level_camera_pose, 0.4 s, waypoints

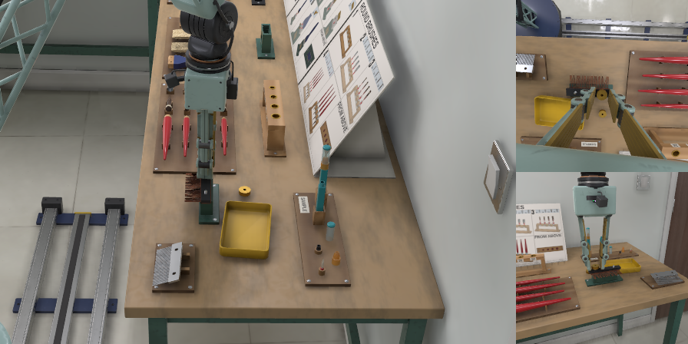R -60 1047 1533, 0 100 0, 6 0 100, 34. Base. Camera 1136, 3 57 82, 100 -5 0
R485762633500600500506500600034 B500500500

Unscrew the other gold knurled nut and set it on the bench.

R485762633500600500566500575034
